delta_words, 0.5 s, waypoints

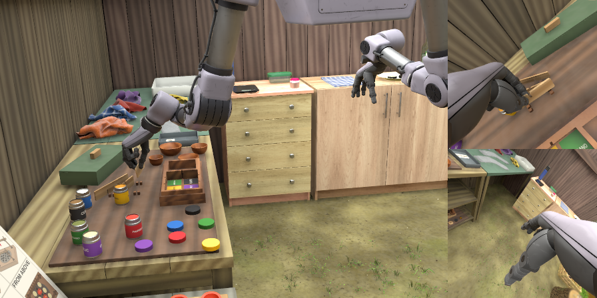R 475 356 1592, 0 100 0, -26 0 97, 96, tips 15 -12 123, 26 105 124, 5 106 125, -16 106 122, -40 102 103. L -299 498 1393, 1 100 0, 100 -1 -7, 0, tips 15 -42 123, 21 -54 125, 5 -53 125, -11 -40 58, -27 -38 54. Base. Camera 600, -2 31 95, 100 5 0

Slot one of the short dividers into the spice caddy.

R right 0 tipaway 0t500500500 L right 30 up 11 away 2 tipnear 1 cw 21 tipright 2t507462478i498522489m500519488r500499498l500498497
